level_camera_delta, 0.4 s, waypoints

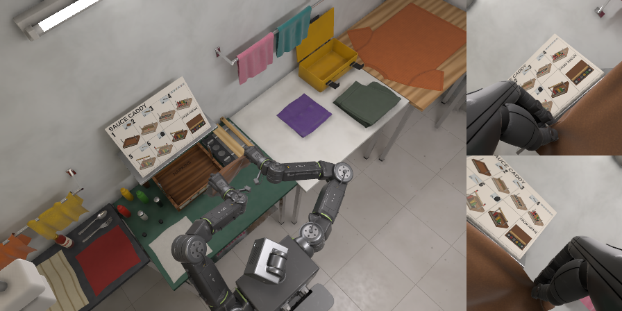R -86 1374 752, -39 79 48, -50 -62 61, 0, tips 11 30 105, 14 41 105, 3 41 106, -11 39 102, -23 40 92. L -221 1375 641, -39 79 47, 50 61 -61, 0, tips 13 -31 105, 19 -42 105, 4 -43 105, -10 -38 103, -23 -39 92. Base. Camera 1821, -9 87 48, 99 10 0

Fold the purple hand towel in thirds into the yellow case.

R500500500500500500500t504520493i502490497m501495497r500500500l500501500 L500500500500500500500t501482493i498510496m500505497r500500500l500500500 B500500500
